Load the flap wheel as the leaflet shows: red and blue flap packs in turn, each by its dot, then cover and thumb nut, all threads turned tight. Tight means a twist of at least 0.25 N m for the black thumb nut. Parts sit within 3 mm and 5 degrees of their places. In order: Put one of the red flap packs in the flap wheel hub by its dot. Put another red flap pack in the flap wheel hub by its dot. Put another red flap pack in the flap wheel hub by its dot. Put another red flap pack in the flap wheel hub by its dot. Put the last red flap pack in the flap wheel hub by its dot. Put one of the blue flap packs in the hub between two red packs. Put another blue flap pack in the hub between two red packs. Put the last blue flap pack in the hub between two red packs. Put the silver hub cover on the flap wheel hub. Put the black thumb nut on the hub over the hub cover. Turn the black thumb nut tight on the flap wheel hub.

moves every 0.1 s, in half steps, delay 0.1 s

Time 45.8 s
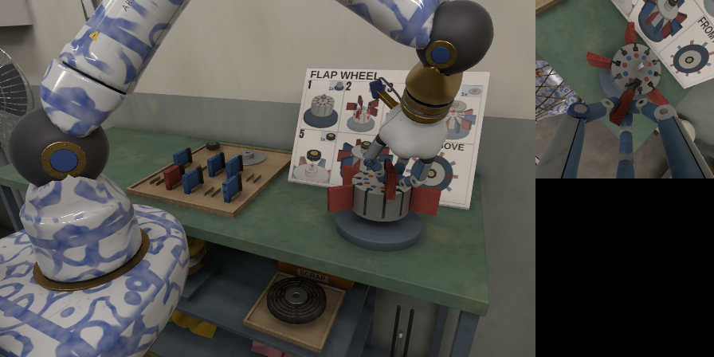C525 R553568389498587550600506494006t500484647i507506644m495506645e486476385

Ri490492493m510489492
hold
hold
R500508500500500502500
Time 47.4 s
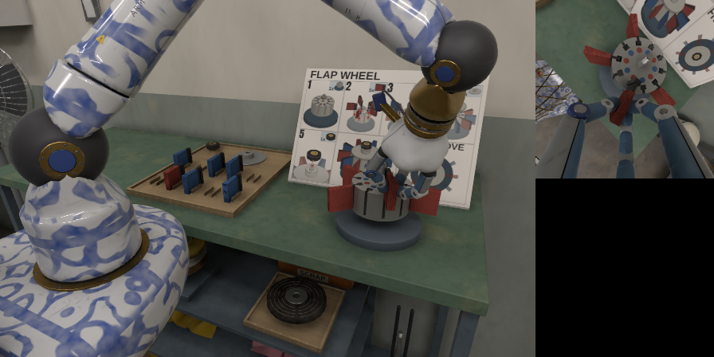C525 R553573389496587549600508494006t500484647i507506644m495506645e489479385

R496508502
hold
hold
hold
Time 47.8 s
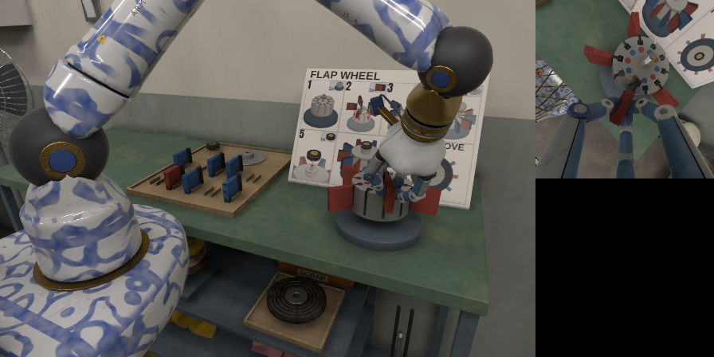C525 R552574389496587549600508494006t500484647i507506644m495506645e489479386

Rt500514493i491492494m509488493
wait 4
R498500500
hold
hold
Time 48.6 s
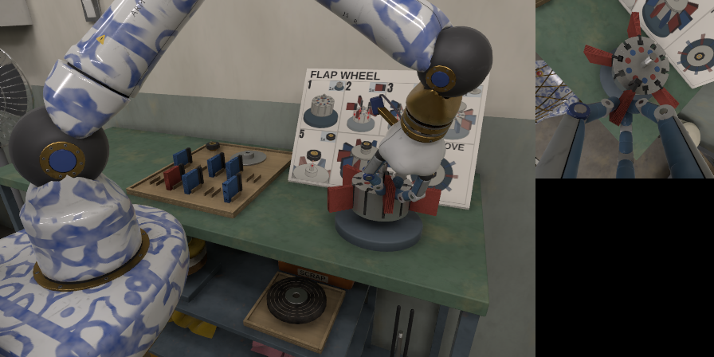C525 R552574389496587549600508494006t500484647i507506644m495506645e489479386

R500504500
R502510502498498500500
R502522502
R500530502498498500500
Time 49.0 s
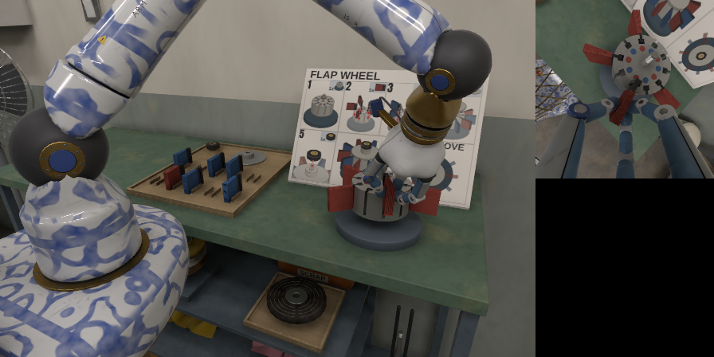C525 R553576389496587549600507495006t500484647i507506644m495506645e490480386

R500534500
R500534500t500511495i493494495m508492494
R500526500t500504498i498498498m502497498
R500518498t500499500i501500500m499500500
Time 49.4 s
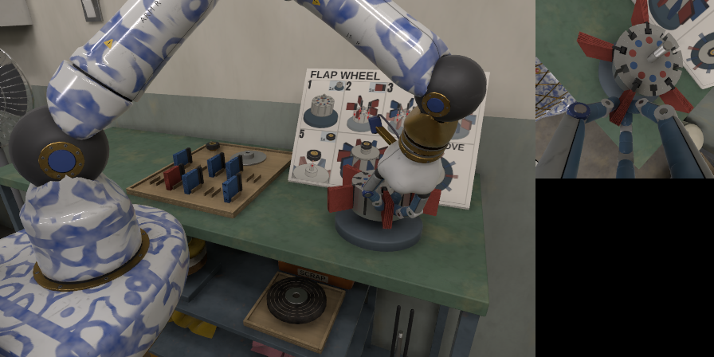C525 R553583389496587548600508495007t500483647i507506644m495506645e492483387

Rt500499500i501501500m499501500
Rt500499500i502501500m498501500
Rt500498500i502501500m498501500
Rt500497499i503501500m497501500
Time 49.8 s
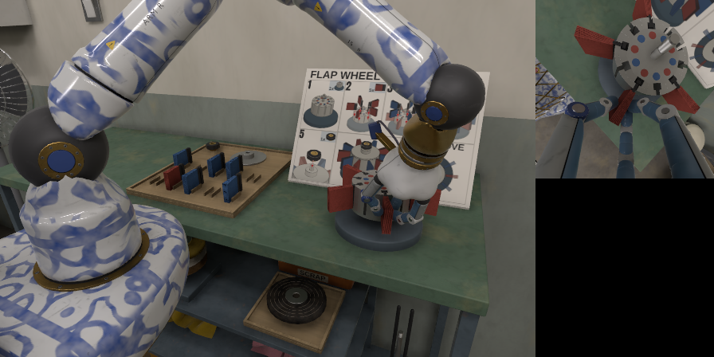C525 R553584389496587548600507495012t500480647i509507644m493507645e493483387

hold
Rt500500499i504501501m493503500
Rt500502500i504501502m493502501
Ri504502502m494502501
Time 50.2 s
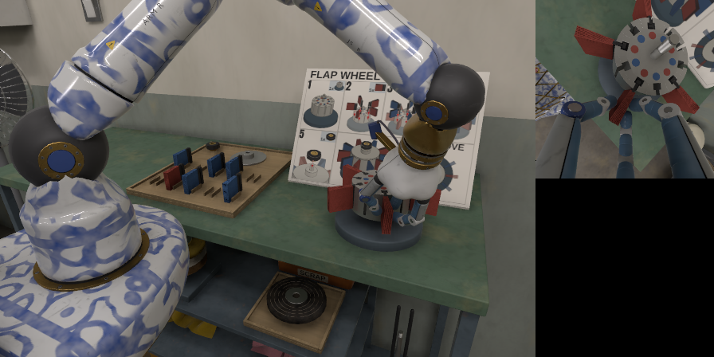C525 R553584389496587548600507495019t500479646i513508645m487509645e493483387

R500498500
R500488500i502501501m498500501
R498472500
R496446502
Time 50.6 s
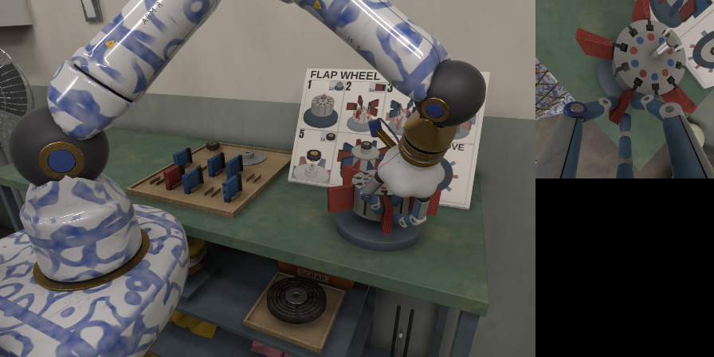C525 R553581389496587548600507495022t500480646i516510646m484510647e491482386

R491428505498502502500t500497500i503501500m497501500e463468504
R472426517496502502500t500495500i505503500m495502500e447458510
R448438532494504501500e428450512
R420460550492506503500
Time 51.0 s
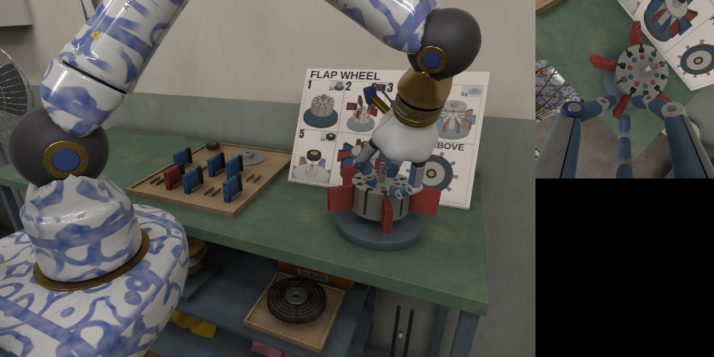C525 R547567393497589546599507493030t500476646i520512646m480511647e480473388

R400482563487506505500m499501500
R390496570485506504500
R387500572485508504500
R387502572487508505500
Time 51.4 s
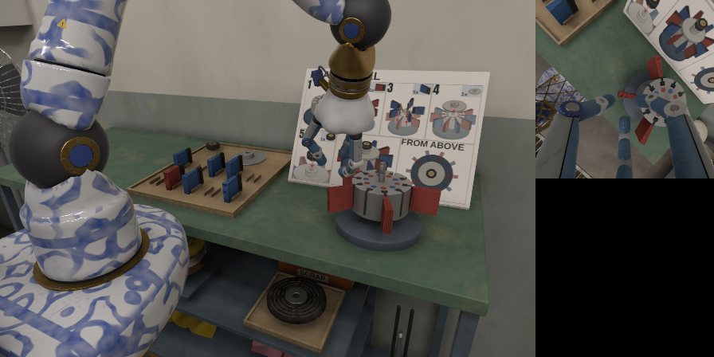C525 R525565406498593537599508486033t500476646i521513646m479512647e458462386

R387502572485508504500
R387500572485508504500
R387500572486508502500
R387500572488508503500
